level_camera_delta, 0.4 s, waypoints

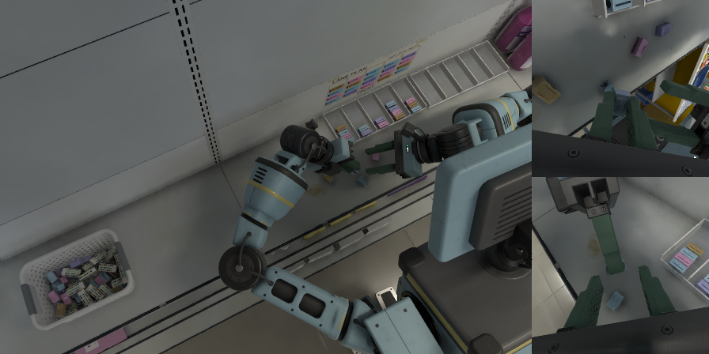R 278 1039 413, -76 65 4, 6 1 100, 44. L 234 1067 409, 70 71 -2, 71 -70 8, 16. Base. Camera 2136, 1 94 34, 100 -1 0

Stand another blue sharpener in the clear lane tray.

R477520502500500500500 L513499506509509490496 B500500500
